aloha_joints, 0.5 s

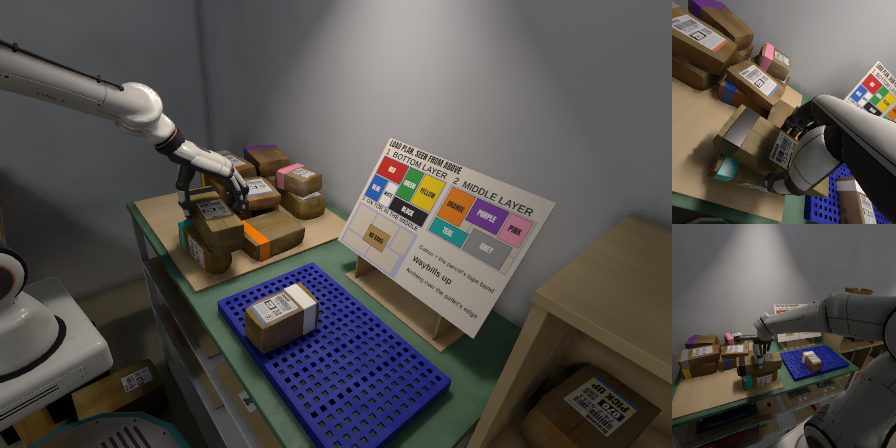R joints -7 -16 132 -36 38 31, 515 25 158, -2 0 -100, 96 -27 -2, 88, tips 21 12 177, 30 121 178, 5 121 178, -18 123 173, -39 125 155. Torso joints 476. Base. Camera 67 -735 625, 68 53 -51, 65 -76 8
[-0.127, -0.273, 2.302, -0.623, 0.664, 0.547, 0.65, 0.021, 0.012, 0.177, 0.030, 0.121, 0.178, 0.005, 0.121, 0.178, -0.018, 0.123, 0.173, -0.039, 0.125, 0.155, 0.476, 0.000, 0.000, 0.000]

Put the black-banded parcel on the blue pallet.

[-0.127, -0.267, 2.314, -0.634, 0.641, 0.573, 0.56, 0.021, 0.021, 0.177, 0.030, 0.113, 0.178, 0.005, 0.113, 0.178, -0.018, 0.115, 0.173, -0.039, 0.117, 0.155, 0.476, 0.000, 0.000, 0.000]
